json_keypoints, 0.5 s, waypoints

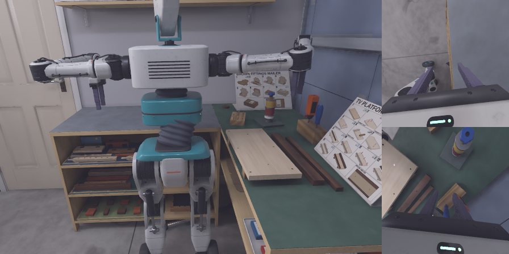R 190 -663 242, 0 0 -100, 54 -84 0, 47. L 302 421 172, 0 0 -100, 100 3 0, 81. Base. Camera -1040 -46 542, 93 -3 -36, -4 -100 -2
{"right": {"points": [190.1, -663.0, 362.4, 172.1, -634.5, 242.5, 208.2, -691.0, 242.3]}, "left": {"points": [302.2, 420.9, 292.2, 352.0, 422.2, 172.0, 251.6, 419.4, 172.4]}, "base": [0.0, 0.0, 0.000]}

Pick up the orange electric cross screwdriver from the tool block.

{"right": {"points": [184.2, -722.2, 387.0, 176.7, -682.1, 266.9, 192.7, -762.6, 267.1]}, "left": {"points": [302.9, 420.4, 292.5, 352.2, 421.9, 172.2, 251.8, 419.4, 172.9]}, "base": [-0.6, 0.0, 0.000]}
